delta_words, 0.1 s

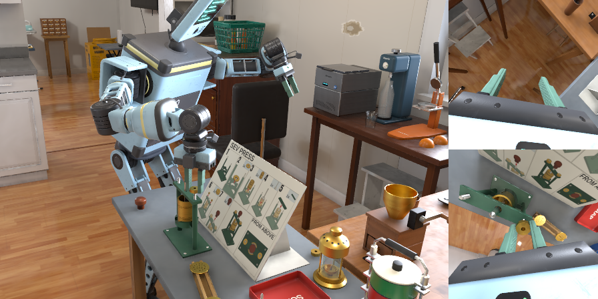R -73 548 1128, 0 100 -1, 92 0 -39, 27. L 309 419 1822, 44 87 -22, -45 0 -89, 70. Base. Camera 765, 1 35 94, 100 -2 0

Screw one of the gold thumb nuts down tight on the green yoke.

R down 1 close 27 L right 0 B500500500
